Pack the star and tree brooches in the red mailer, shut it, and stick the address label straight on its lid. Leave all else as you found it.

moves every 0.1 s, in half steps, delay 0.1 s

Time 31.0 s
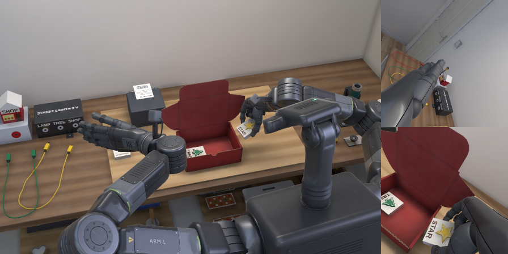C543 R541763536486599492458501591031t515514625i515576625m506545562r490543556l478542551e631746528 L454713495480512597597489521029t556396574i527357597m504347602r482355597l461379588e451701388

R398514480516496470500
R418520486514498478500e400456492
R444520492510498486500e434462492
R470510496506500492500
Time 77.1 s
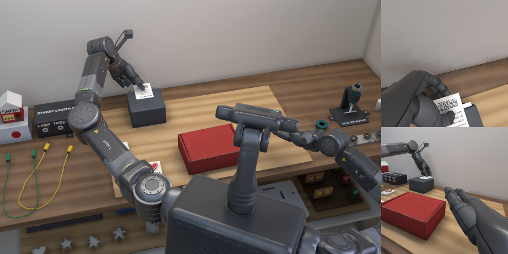C543 R558769521433575501465468588030t555604574i527643596m504654602r482645597l460623585e647765442 L457769598564572473520450416020t515471624i524437626m506436626r490460566l478461559e427737512

L500488496t500497500i500506500m500505500
L502488496498500500500t500496500i500506500m500506500
L502488496t500494500i500507500m500506500
L502490496i500506500m500506500
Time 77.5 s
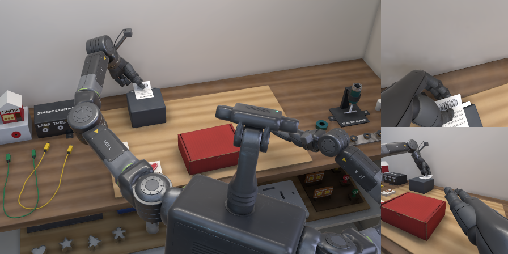C543 R557769521433575501465468588030t555604574i527643596m504654602r482645597l460623585e647765442 L457767598564571472520449416009t515467624i524443626m506443626r490460566l478461559e428737513

L502490496t500495500i500505500m500506500
L502490496t500494499i500503499
Lt499494499
L502492496498500498500t500498499i499503499m500502499
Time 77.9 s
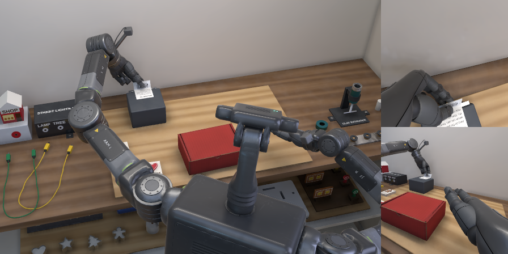C543 R557769521433575501465468588030t555604574i527643596m504654602r482645597l460623585e647765442 L457766597564571472520449416000t515462625i524449626m506449626r490460566l478461559e428736513

L502492496t500494498i498506499m500504498r500500498l501500499
L502488492498500500500t501492497i498507498m499506497r500500497l501500497
L502480488496500500500m499505497
L504474486t501490497r500500497
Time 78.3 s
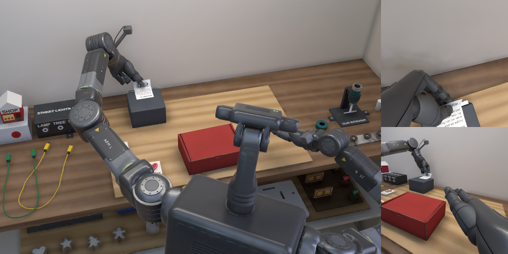C543 R557769521433575501465468588030t555604574i527643596m504654602r482645597l460623585e647765442 L457765597565571471520448417000t515462624i523451625m506449626r490460564l479461557e428735513

L504468486494500498500r500500497l501499497
L504466486494500498500t501491497m500504498
L504460486494500498500i499504499r500500497
L504456488496500500500r500500497l500500498
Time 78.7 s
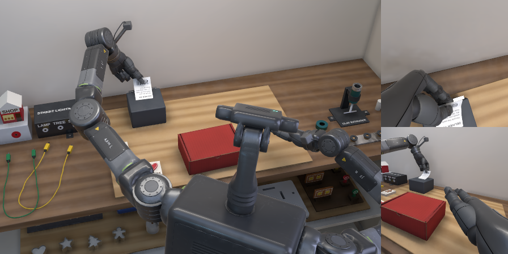C543 R558769521433575501465468588030t555604574i527643596m504654602r482645597l460623585e647765442 L458759595565569468520444419000t515462624i523451625m506450625r490460561l479460554e429733514

L508452486
L516454482498500500500
L534462464r500499498l500499499
L552472446
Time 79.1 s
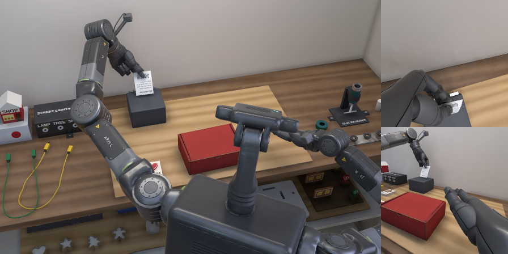C543 R558769521433575501465468588030t555604574i527643596m504654602r482645597l460623585e647765442 L460751592566568467520443420000t515461624i524451625m506450625r490460559l479460553e429731513

L568482426500498500500
L578490416r499499499l500499499
L582494412498498500500
L582496410
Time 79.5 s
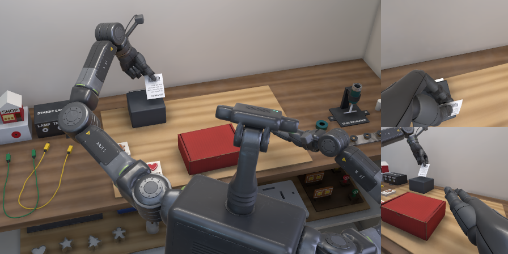C543 R557769521433575501465468588030t555604574i527643596m504654602r482645597l460623585e647765442 L473748578566568468521443420000t515461624i524451625m506450625r490459557l478459552e420734506

L582498410r500498499e474502474
L582502408500498500500
L582502408
L582504408
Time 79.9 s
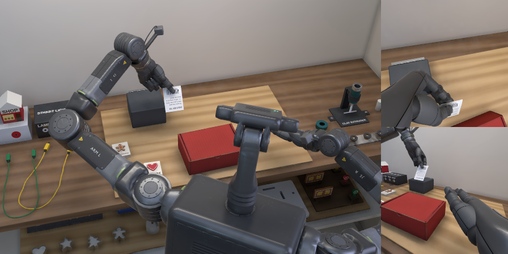C543 R558769521433575501465468588030t555604574i527643596m504654602r482645597l460623585e647765442 L489749562566569469522443421000t515461624i524451625m506450625r490457556l478458551e416734501

L582504410498498498500
L578506414
L572508418500498500500
L566510424
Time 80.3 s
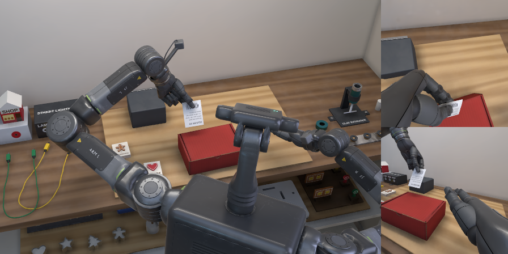C543 R558769521433575501465468588030t555604574i527643596m504654602r482645597l460623585e647765442 L504750545567568470523442422000t515461624i524451625m506450625r490457556l478458551e416734502

L556512436
L544512446e508492510
L532508462500498498500
L520504474
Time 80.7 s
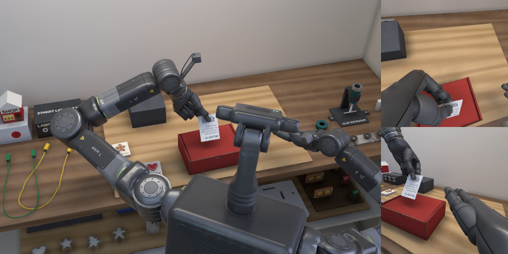C543 R558770521433575501465468588030t555604574i527643596m504654602r482645597l460623585e647765442 L514753533567568470524443422000t515461624i524451625m506450625r490457556l478458551e418733504

L510502486500500500500
hold
hold
hold
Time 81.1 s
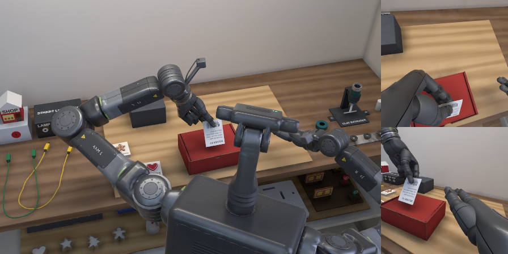C543 R557769521433575501465468588030t555604574i527643596m504654602r482645597l460623585e647765442 L516754531567568470524443422000t515461624i524451625m506450625r490457556l478458551e419733504

L502496498
hold
R500498496502500500500 L500500496500498500500
R498500494502500498500 L500506496
R492502492504498494500 L498516496500496500500
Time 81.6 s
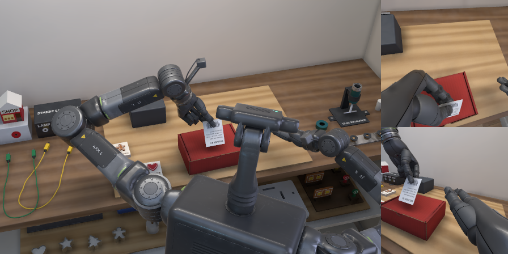C543 R557770520434575501464467588030t555604574i527643596m504654602r482645597l460623585e647765442 L516754531567568471524443422000t515461624i524451625m506450625r490457556l478458551e418733504

R486502490506498488500 L498524496500496502500
R482502486510496484500 L498526500498496502500
R478504484512496482500 L498524504
R476508482512496480500 L496524510496498498500
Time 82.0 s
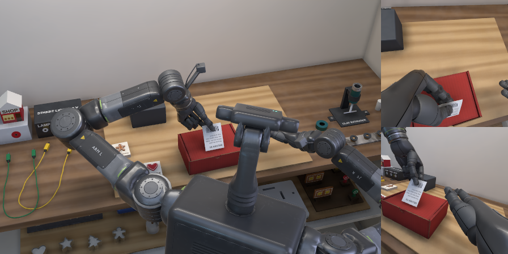C543 R554771519441581504459466585030t555604574i527643596m504654602r482645597l460623585e647763443 L516759532567568472527442423000t515461624i524451625m506450625r490457556l478458551e418735504

R474508482512496478500 L496524514494500498500
R474506482512496480500 L496524516492500498500
R478506482510496482500 L496522514492500498500
R484504486508498486500 L496520512494498498500
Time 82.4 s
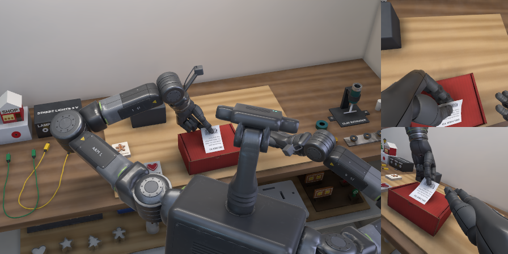C543 R550773516452587509453466581030t555604574i527643596m504654602r482645597l460623585e646761446 L515764535568566468526438426000t515461624i524451625m506450625r490457556l478458551e417736503

R488502488506498490500 L498516508496500498500
L500508504
R498500496 L500502500498500500500
hold
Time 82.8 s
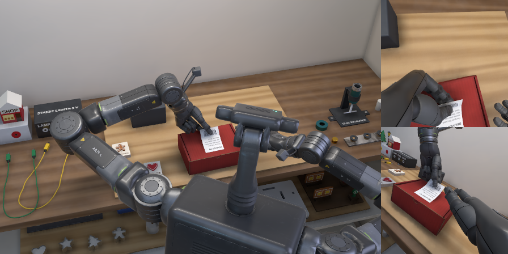C543 R549774515456589511451466580030t555604574i527643596m504654602r482645597l460623585e645760447 L514767536569564467525436427000t515461624i524451625m506450625r490457556l478458551e417737503

hold
hold
R494500494504498494500
R486504488508496486500
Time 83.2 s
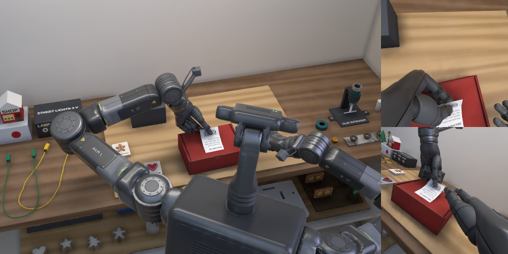C543 R548774515457589511450466579030t555604574i527643596m504654602r482645597l460623585e645760448 L514767536569564467525436428000t515461624i524451625m506450625r490457556l478458551e417737503

R470508480512496478500
R458512474516494472500
R440514468516494472500
R430516466516494474500
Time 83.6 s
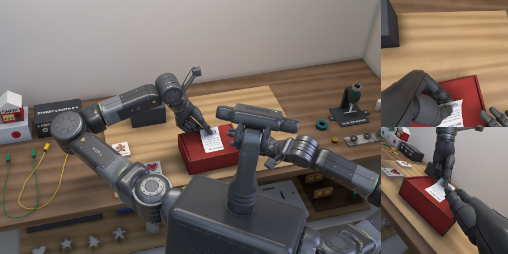C543 R541777511472594519442468574030t555604574i527643596m504654602r482645597l460623585e640759454 L514767536569564467525436428000t515461624i524451625m506450625r490457556l478458551e417737503

R432522470510496482500
R446530478506498490500
R472534488502500496500
R490532494
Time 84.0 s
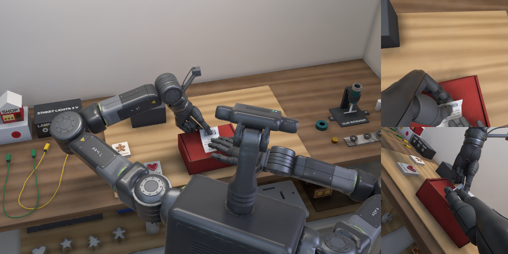C543 R531782507480595523438469572030t555604574i527643596m504654602r482645597l460623585e632761462 L514767536569564467525436428000t515461624i524451625m506450625r490457556l478458551e417737503

R500524496
R502516496
R502508498m501499501
hold
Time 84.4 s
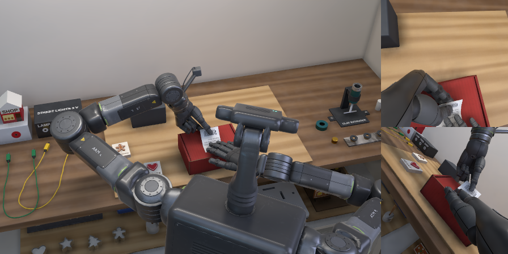C543 R530785507479595524438468571031t555604574i527644596m504656599r482646596l460623585e632764461 L514766536569564467525436428000t515461624i524450625m506450625r490457556l478458551e417737503

Ri500499502
Rm501497503r500498502
Rm500496504
Rm500496505 Lt500495498i500502499m500502499
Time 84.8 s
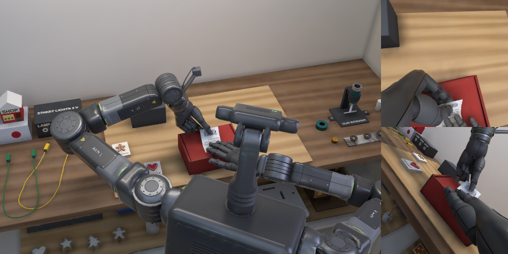C543 R530786507479595524438468571031t555604574i527644596m504655599r482646596l460623585e632764461 L514767536569564467525436428000t515461624i524450626m506450625r490457556l478458551e417737503

Rm500497504r500498502 Lt500501500i500501500m500501500
Rm501496504r500498503 L502496496i500499500m500499500
Rm501495505 L502494494t500502500i500498500m500498500
Lt500502500i500496501m500497500
